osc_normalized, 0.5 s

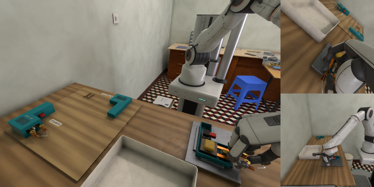R 548 304 43, 0 0 -100, 27 -96 0, 0, tips 13 53 156, 36 77 156, 9 63 98, -14 59 88, -31 57 79. Base. Camera 925 174 433, -71 -48 -51, -57 82 0

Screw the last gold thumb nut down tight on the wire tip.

[0.000, 0.000, 0.000, 0.000, 0.000, 0.000, 1.00, 0.047, -0.012, -0.007, -0.036, 0.014, -0.001, 0.000, 0.000, 0.000, 0.000, 0.000, 0.000, 0.000, 0.000, 0.000, 0.000, 0.000, 0.000]
